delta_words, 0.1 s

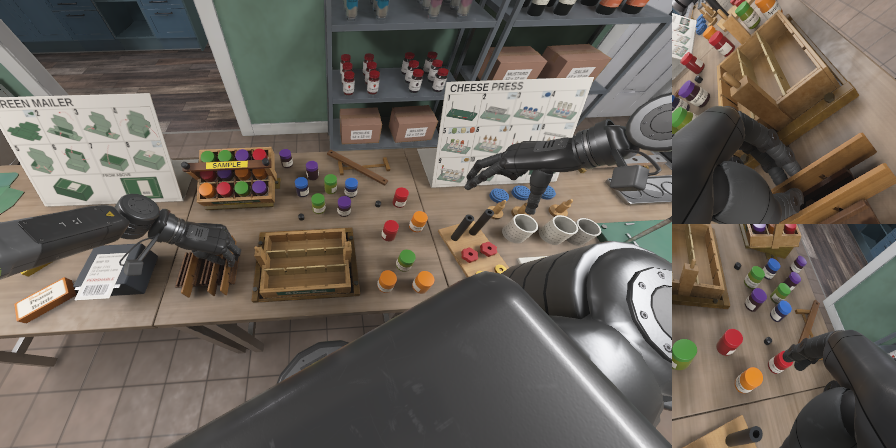R 327 386 328, 0 100 0, -81 0 59, 96, tips 15 -12 123, 23 106 124, 6 106 125, -10 40 67, -21 39 60. L -286 596 285, 7 100 0, -100 7 -6, 8, tips 15 -36 124, 23 -58 126, 7 -58 125, -10 -40 66, -22 -39 60. Base. Head -27 56. Camera 1459, 0 83 56, 100 0 0

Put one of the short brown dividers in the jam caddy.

R right 0t500500500i500500500m500500500r500500500l500500500 L right 0 close 8t500495500i500506500m500503500r500500500l501500500 B500500500
